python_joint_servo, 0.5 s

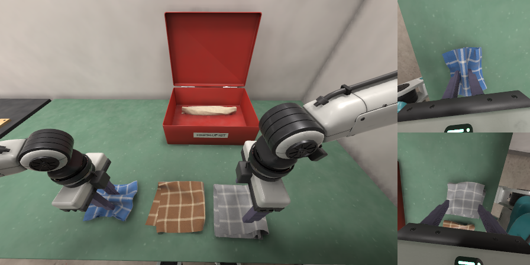R joints 119 34 -117 136 101 -67 5, 288 -123 883, 0 0 -100, -100 2 0, 90. L joints 86 73 -100 136 80 -82 -26, 302 273 816, -1 0 -100, 100 0 -1, 26. Torso joints 308. Base. Head 0 46. Camera 150 0 1279, 70 0 -72, 0 -100 0
right.servo_j([2.083, 0.601, -2.036, 2.375, 1.762, -1.168, 0.085])
right.gripper.move(0.090)
left.servo_j([1.501, 1.274, -1.741, 2.380, 1.393, -1.428, -0.446])
left.gripper.move(0.026)
torso.move(0.308)
base.move(0.000, 0.000, 0.000)
head.move(0.002, 0.799)

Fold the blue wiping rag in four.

right.servo_j([2.083, 0.600, -2.035, 2.372, 1.765, -1.169, 0.084])
left.servo_j([1.493, 1.274, -1.747, 2.374, 1.383, -1.420, -0.451])
left.gripper.move(0.022)
head.move(0.003, 0.801)
